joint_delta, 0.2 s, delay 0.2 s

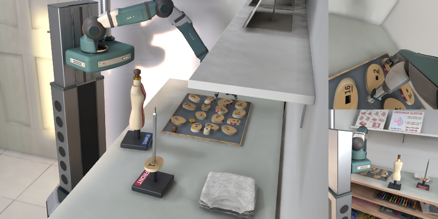R joints -48 66 79 -3 1, 501 512 40, 0 2 -100, 68 73 2, 69, tips 15 -11 123, 15 103 124, 6 44 74. Torso joints 730. Base. Camera 1542 -1178 861, -60 68 -42, 74 67 3

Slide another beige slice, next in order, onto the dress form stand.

R485494520460249499t500500500i500500500m500500500 B500500500
